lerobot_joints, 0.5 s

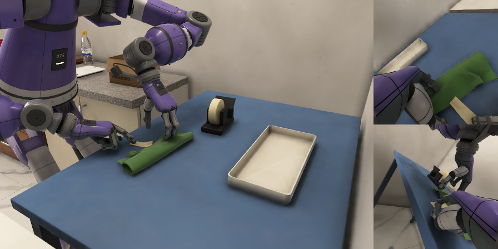R joints 10 49 -39 133 14 -29 9, 293 -49 -13, 23 27 -94, 59 73 35, 0, tips 33 78 94, 29 110 122, 5 40 64, -10 38 59. L joints 95 37 -99 131 32 -86 93, 379 48 43, -14 2 -99, -98 10 14, 62, tips 15 -8 124, 23 -86 125, 6 -85 125, -10 -40 66. Torso joints 414. Base. Camera 848 -525 396, -50 76 -42, 84 54 0
{"right_j1.pos": 10.5, "right_j2.pos": 48.6, "right_j3.pos": -39.1, "right_j4.pos": 132.9, "right_j5.pos": 14.4, "right_j6.pos": -28.7, "right_j7.pos": 8.6, "right_grip.pos": 0, "right_thumb_x.pos": 33.2, "right_thumb_y.pos": 78.1, "right_thumb_z.pos": 94.0, "right_index_x.pos": 28.7, "right_index_y.pos": 109.7, "right_index_z.pos": 121.8, "right_middle_x.pos": 5.2, "right_middle_y.pos": 39.8, "right_middle_z.pos": 63.9, "right_ring_x.pos": -9.7, "right_ring_y.pos": 37.9, "right_ring_z.pos": 58.5, "left_j1.pos": 94.9, "left_j2.pos": 37.0, "left_j3.pos": -99.3, "left_j4.pos": 130.8, "left_j5.pos": 32.3, "left_j6.pos": -86.0, "left_j7.pos": 92.8, "left_grip.pos": 65, "left_thumb_x.pos": 15.1, "left_thumb_y.pos": -8.2, "left_thumb_z.pos": 124.4, "left_index_x.pos": 23.2, "left_index_y.pos": -85.6, "left_index_z.pos": 125.2, "left_middle_x.pos": 6.5, "left_middle_y.pos": -85.0, "left_middle_z.pos": 125.0, "left_ring_x.pos": -10.0, "left_ring_y.pos": -40.4, "left_ring_z.pos": 65.9, "t1.pos": 414.0, "forward.pos": 0.0, "left.pos": 0.0, "turn_left.pos": 0.0}

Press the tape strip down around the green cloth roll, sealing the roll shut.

{"right_j1.pos": 10.7, "right_j2.pos": 48.3, "right_j3.pos": -39.1, "right_j4.pos": 132.7, "right_j5.pos": 14.4, "right_j6.pos": -29.6, "right_j7.pos": 8.7, "right_grip.pos": 0, "right_thumb_x.pos": 33.6, "right_thumb_y.pos": 77.5, "right_thumb_z.pos": 94.8, "right_index_x.pos": 27.6, "right_index_y.pos": 105.1, "right_index_z.pos": 123.0, "right_middle_x.pos": 5.2, "right_middle_y.pos": 39.8, "right_middle_z.pos": 63.8, "right_ring_x.pos": -9.6, "right_ring_y.pos": 37.9, "right_ring_z.pos": 58.4, "left_j1.pos": 93.9, "left_j2.pos": 36.1, "left_j3.pos": -99.1, "left_j4.pos": 131.7, "left_j5.pos": 31.6, "left_j6.pos": -88.7, "left_j7.pos": 95.8, "left_grip.pos": 65, "left_thumb_x.pos": 15.2, "left_thumb_y.pos": -8.3, "left_thumb_z.pos": 124.4, "left_index_x.pos": 24.2, "left_index_y.pos": -85.6, "left_index_z.pos": 125.2, "left_middle_x.pos": 6.5, "left_middle_y.pos": -85.5, "left_middle_z.pos": 125.4, "left_ring_x.pos": -10.0, "left_ring_y.pos": -40.4, "left_ring_z.pos": 65.9, "t1.pos": 413.8, "forward.pos": 0.1, "left.pos": 0.0, "turn_left.pos": 0.0}
